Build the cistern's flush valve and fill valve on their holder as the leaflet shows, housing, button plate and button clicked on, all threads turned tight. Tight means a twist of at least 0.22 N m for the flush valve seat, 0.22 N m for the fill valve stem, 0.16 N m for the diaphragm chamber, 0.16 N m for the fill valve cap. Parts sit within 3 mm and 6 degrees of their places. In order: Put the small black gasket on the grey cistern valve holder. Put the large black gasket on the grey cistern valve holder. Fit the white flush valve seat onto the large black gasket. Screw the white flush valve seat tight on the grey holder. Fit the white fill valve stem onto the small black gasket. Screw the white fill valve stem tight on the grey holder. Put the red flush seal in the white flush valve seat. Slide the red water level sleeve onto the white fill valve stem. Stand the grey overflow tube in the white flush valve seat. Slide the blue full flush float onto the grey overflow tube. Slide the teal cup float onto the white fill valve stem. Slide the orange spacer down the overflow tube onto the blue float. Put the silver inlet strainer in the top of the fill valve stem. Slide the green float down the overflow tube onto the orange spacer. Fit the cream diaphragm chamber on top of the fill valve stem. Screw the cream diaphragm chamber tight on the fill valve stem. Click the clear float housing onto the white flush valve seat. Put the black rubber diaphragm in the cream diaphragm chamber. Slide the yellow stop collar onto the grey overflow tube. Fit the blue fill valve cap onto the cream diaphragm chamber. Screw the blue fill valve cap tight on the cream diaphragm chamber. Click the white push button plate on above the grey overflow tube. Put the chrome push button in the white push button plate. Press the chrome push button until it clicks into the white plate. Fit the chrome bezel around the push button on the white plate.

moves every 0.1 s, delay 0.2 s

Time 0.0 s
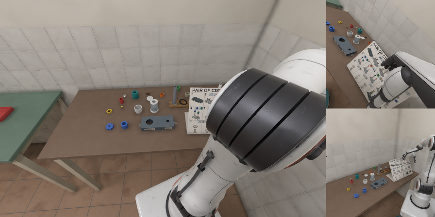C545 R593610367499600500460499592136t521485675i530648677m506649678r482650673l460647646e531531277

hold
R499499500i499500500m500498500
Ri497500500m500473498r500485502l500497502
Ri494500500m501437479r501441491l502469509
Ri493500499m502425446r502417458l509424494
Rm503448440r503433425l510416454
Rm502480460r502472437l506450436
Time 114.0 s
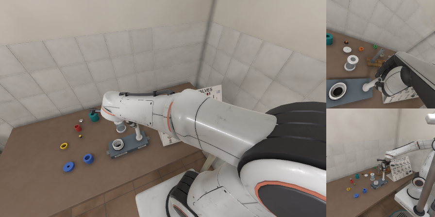C545 R465637358500600500519500598010t521550676i534580678m509583677r486557587l470557578e537532263

R500500501499519499500r499501496l500501497
R501499501499519500500t504532487l500501497
R501499500499519500500r499502498
R501500500499519499500
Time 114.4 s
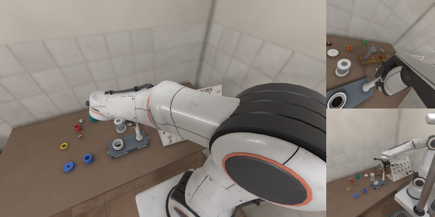C545 R464637358500600500547500588010t521550676i534580678m509582677r486558582l469559574e530531269

R501500500499519499500
R501499500500519500500r500502499
R501500500500519500500
R501500500499518500500
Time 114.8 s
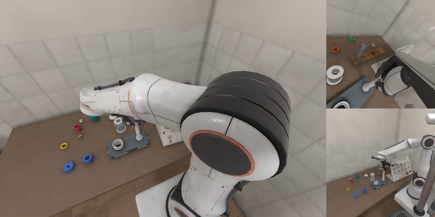C545 R464637358500600500570500571010t521550676i534580678m509582677r486560580l469559573e523531275

R501500500499518500500
R501500500499519500500
R501500500500519500500
R501500500500519500500
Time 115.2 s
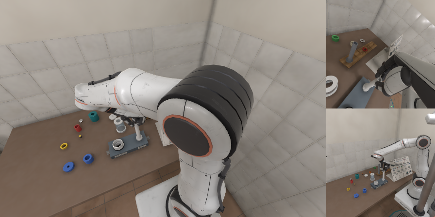C545 R464637358500600500587500549010t521550676i534580678m509582677r486561580l469559572e515532280

R502500500499519500500
R502500500499519500500
R501500500500519500500
R501500499500519500500
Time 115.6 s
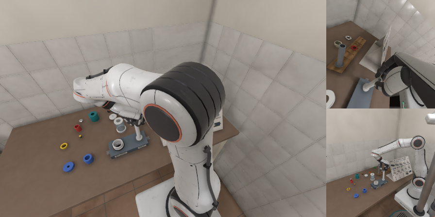C545 R464637358500600500598500522010t521550676i534580678m509582677r486561580l469559572e509534286

R502500499500519500500t504527490i497485495m499487494r500501499l500500499
R502500499499519501500t504524491i497487495m499488494
R502500499499519501500t505528489i497486494m499486493
R502500499500519500500t507531488i496484494m500484493
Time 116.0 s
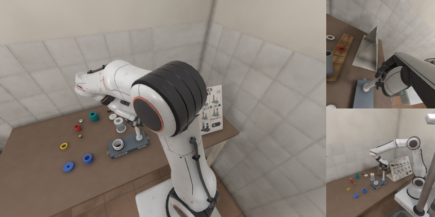C545 R464637358500600500600500493010t519550676i534580678m508583677r486562579l469559572e504536291

R501500499500519500500t508532487
R501499499500519500500t510532487i496485494
R502500499500519501500m499483492l501500501
R502500499499519501500t512532488
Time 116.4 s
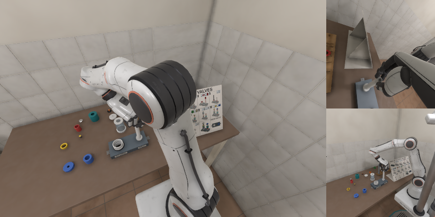C545 R464637358501600500594500465009t516551675i535579678m509583678r486562579l469559572e501538296

R501500499499520501500
R501500498500520501500
R501500498500518501500t515532487m499482491
R501500498500513501500
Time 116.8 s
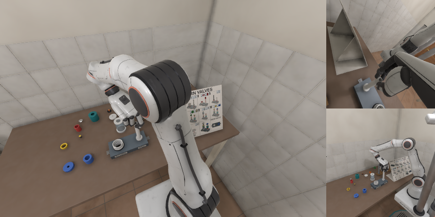C545 R464637358500600500580499440008t515551675i535578677m509584678r486562579l469559572e499540301

R501499498500509501500
R500499497500507500500t517532487i496488495m498480490
R501499499500500500500
hold
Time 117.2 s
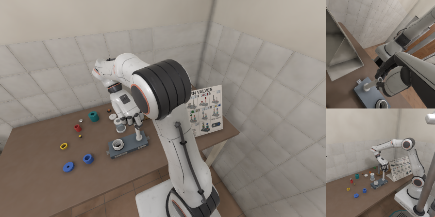C545 R465637358500600500568500427008t515551675i534576677m510585678r486562579l469559572e500541303

Rt516532487
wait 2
Rt515530489i497489496m499481491
Rt507515495i498495498m499491496
R501499499500499500500t499500500i500500499m500499500
Rt499499500i500501500m500501500
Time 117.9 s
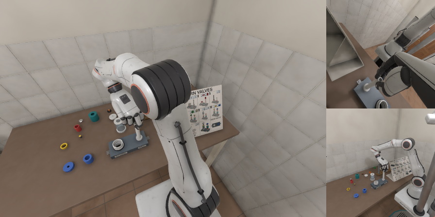C545 R465637359500600500569499428009t518551676i534577677m509585678r486562579l469559572e500541304

R500499498t500499500i500502500m500501500
Rt501499499i500502500m500502499
Rt501498500i500503500m500503500
Rt503492500i501512500m500508500r500500504l500499502
Rt503493501i501515501m500505500r500497508l501497508
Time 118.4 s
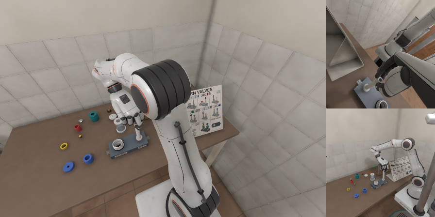C545 R465637359501600500570499428014t517548676i534579677m509587678r486562579l469559572e500541304

Rt503496501i499511501m500501500r500494507l501498505
R501494500501498501500i499503501r500497507l502497505
R501483500500495501500i499498500r500501505l501498504
R501475499500488500500r500501505
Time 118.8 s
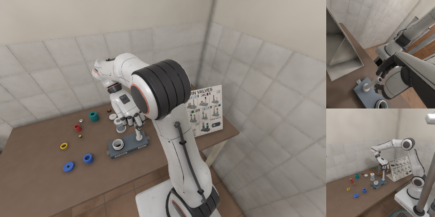C545 R465637358501600499570499428031t520541676i535593678m509593678r486558587l469557578e500541304

R501475500500477500500l500500502
R501479500500472499500l500500502
R501485499500477499500r500499501l500501502
R501490499500485499500
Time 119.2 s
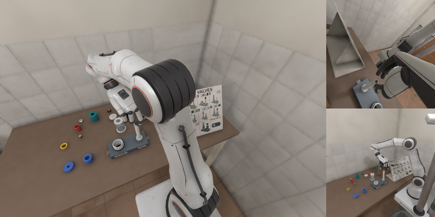C545 R464628359499600500582500443029t521541677i534592678m509592678r486558593l470555582e502539299

hold
hold
hold
hold
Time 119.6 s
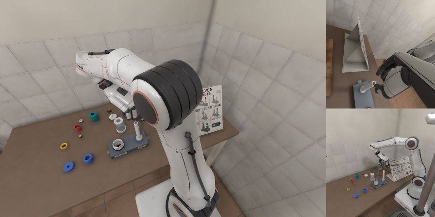C545 R465623359500600499593500464029t521541677i534592678m509592678r486557594l470555584e503537295

Rt501499500i500502501
Rt500489502i499515503m499491495
Rt500469503i497534503m498474470
Rt500458501i492543500m499474448
Rt501459497i493538496m500485446
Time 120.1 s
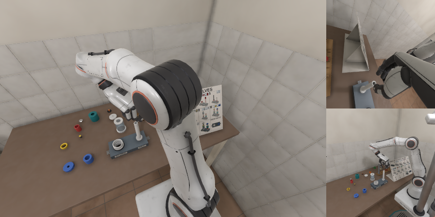C545 R465624359500600500593499464034t521538677i534597680m509589676r486557594l470556584e503537295

Rt501473495i496521495m501498465
Rt500487497i495509497m501498487
Rm501499492
hold
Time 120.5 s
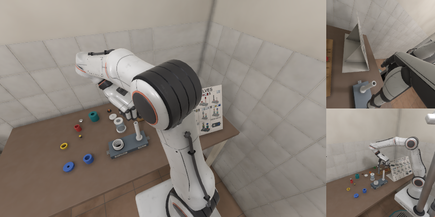C545 R465624359500600499593499464094t522489676i526646677m508563613r486557594l470556584e503537295

R502495500
R502486500500499500500
R503476502501498500500t500509501i499495501
R505470508500496500500t500515501i499489501
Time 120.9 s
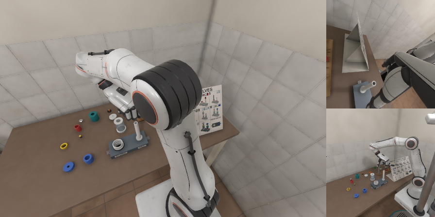C545 R465623359500600499593499464099t521484675i522647677m509562606r486557594l470556584e503537295

R510470516500493500500t500515501i500489501
R515475526500490500500t500512500i500491499
R520480533500489500500t500513500i500491499
R522487537500488500500t500513500i500490500
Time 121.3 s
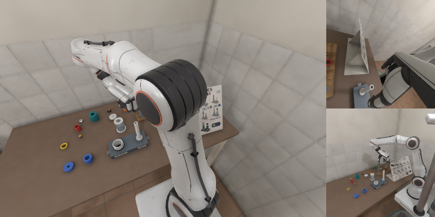C545 R466611362500600500595500470078t522499677i521635679m509562605r486557594l470556584e505536294

R522494538501488500500t500512500i500488500
R522499539501488500500t500511500i500488500
R522503539501488500500t500510500i500489500
R522508537501488500500t500509500i500488500
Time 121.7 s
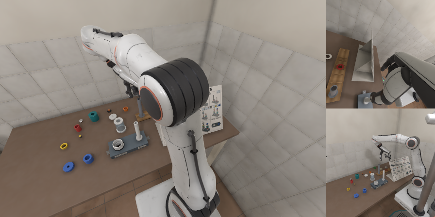C545 R475606378499600499599501487056t521515677i521622678m509562605r486557594l470556584e506537297

R521512536502489500500t500504500i500493500m500500499r500500499l501500499
R521516536502489500500t500498500i500499500m499500500r499500500l501500500
R520520534502489500500t500502500i500498500
R519523532502490500500t500511498i501487498m500500498r500500499l500500499
